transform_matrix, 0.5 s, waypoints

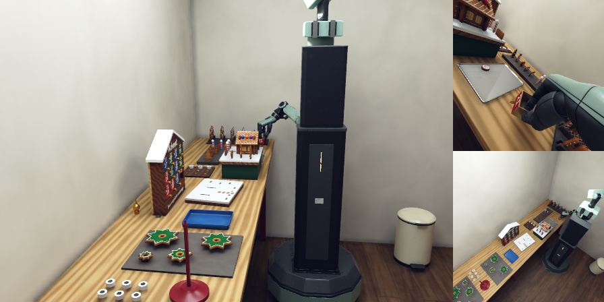R 379 335 938, -9 17 -98, -30 93 19, 0, tips 20 49 148, 22 65 150, 8 54 76, -13 52 67. Base. Camera -2274 249 1611, 95 12 -28, 12 -99 -2
matrix: -0.950 -0.300 -0.086 0.379 -0.311 0.934 0.174 0.335 0.028 0.192 -0.981 0.938; gripper: 0.000; thumb: 0.020 0.049 0.148; index: 0.022 0.065 0.150; middle: 0.008 0.054 0.076; ring: -0.013 0.052 0.067
base: 0.000 0.000 0.000

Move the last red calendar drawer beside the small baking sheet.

matrix: -0.942 -0.328 -0.073 0.378 -0.335 0.934 0.127 0.336 0.026 0.144 -0.989 0.924; thumb: 0.023 0.062 0.143; index: 0.024 0.052 0.145; middle: 0.008 0.053 0.076
